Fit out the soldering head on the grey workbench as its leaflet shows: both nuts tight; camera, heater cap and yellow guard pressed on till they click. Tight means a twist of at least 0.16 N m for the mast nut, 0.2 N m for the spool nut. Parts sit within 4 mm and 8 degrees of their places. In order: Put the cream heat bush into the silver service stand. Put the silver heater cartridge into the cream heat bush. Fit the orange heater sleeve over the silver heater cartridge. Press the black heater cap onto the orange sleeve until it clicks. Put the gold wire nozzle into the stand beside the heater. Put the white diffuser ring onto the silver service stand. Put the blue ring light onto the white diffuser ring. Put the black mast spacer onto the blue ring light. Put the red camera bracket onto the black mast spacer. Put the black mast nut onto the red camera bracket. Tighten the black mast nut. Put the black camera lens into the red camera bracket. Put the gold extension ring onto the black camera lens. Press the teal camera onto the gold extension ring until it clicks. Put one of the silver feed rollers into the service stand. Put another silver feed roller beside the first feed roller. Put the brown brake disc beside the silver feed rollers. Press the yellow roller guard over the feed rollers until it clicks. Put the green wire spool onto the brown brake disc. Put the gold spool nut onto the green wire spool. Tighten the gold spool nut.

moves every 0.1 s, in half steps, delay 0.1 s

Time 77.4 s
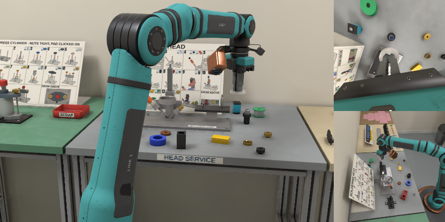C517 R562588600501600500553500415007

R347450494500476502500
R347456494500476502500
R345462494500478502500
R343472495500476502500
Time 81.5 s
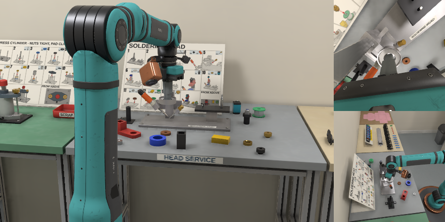C517 R501597599500600499577499437000

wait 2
R500484498
R499468496
R500446490
R497430476500502500508
R492428446500506500500
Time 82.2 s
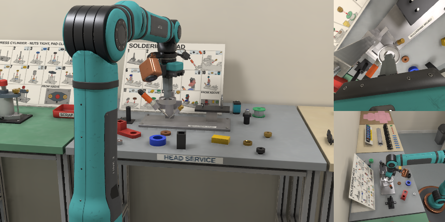C517 R501592599500600499577499437000

R484436413500510500539
R479460382500512500500
R477486362500514500540
R475516354500516500500
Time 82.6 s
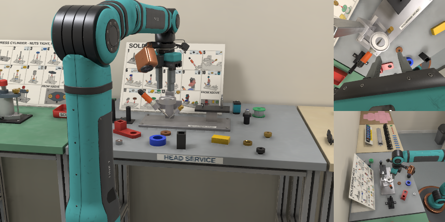C517 R498583583500600500574499432065

R477536353500516500500
R476556360500516500500
R479570369500514500500
R482578393500514500500
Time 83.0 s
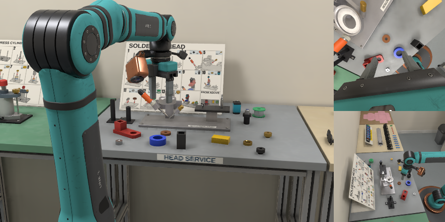C517 R495590562501600500568500426067

R486580419
R491566451498508500500
R496550472
R497528488
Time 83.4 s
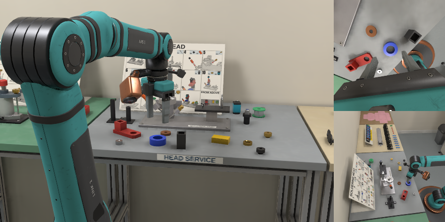C517 R493602552500600500564499423067

R499514494500500500500
hold
hold
R500498498
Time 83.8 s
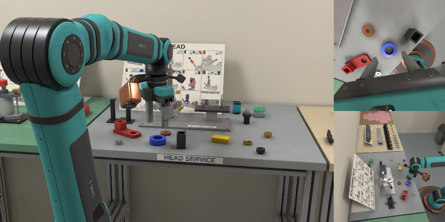C517 R493604551500600500564499423067

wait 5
R500506498
R500518498
R500538498
R500554500
R500560498
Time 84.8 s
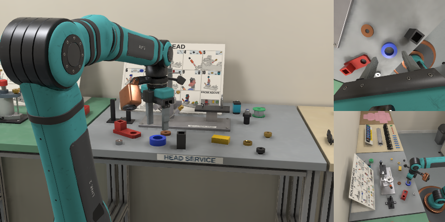C517 R493606551500600500564500423067

R500556500
R500544498
R500530498
hold
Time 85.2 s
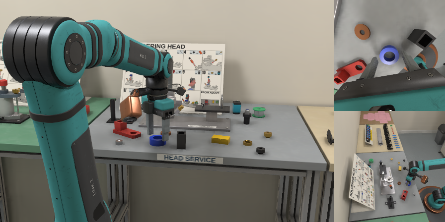C517 R493615551500600500564499423067

R498508498
hold
R498500498500502500460
R500498498500502500460
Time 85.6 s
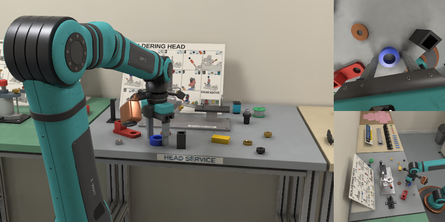C517 R493617551500600500564499423067

R500498498500500500460
R500496498500500500490
R500496500500500500490
R500496500500500500490
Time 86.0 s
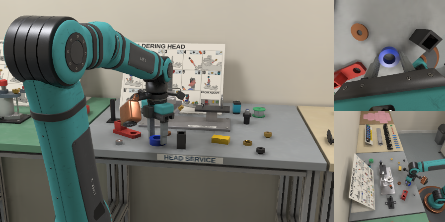C517 R493617551500600500564499423052

R500498498
R500498498
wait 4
R500486498
R500470500
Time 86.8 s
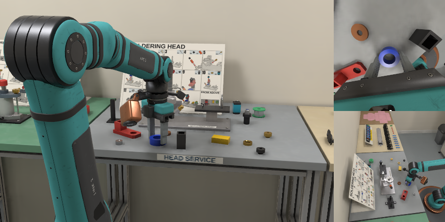C517 R493617551500600499564499423052

R500442508502498500500
R502416520
R505394540500496500500
R509382559500494500500
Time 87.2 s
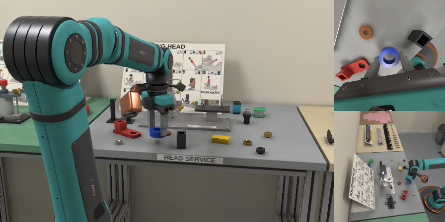C517 R493609553500600500564500423052

R511380577500490500500
R514386591500488500500
R517394603500486500500
R517406613500484500500
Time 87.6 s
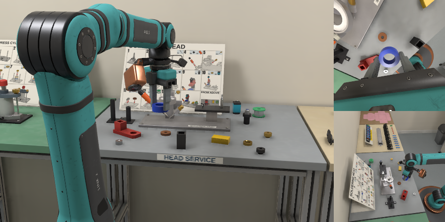C517 R495591564500600500568500426052

R520424623500484500500
R519444629502482500500
R521474629502484500500
R519504619502486500500
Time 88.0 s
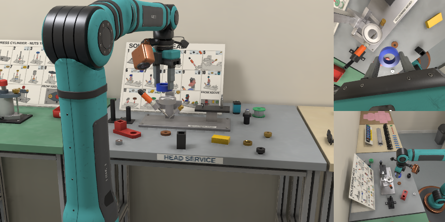C517 R498579583500600499574499433052

R515534593502490500500
R510552563
R506552534
R503544514
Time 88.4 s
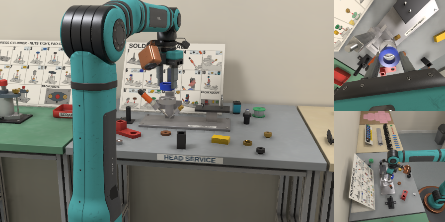C517 R501585598500600500578500437052

R501526504
hold
hold
hold
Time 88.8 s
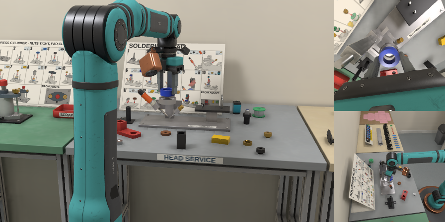C517 R501589599500600500578500437052

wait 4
R499502496
R499506496498500500500
R499512496
R499518496
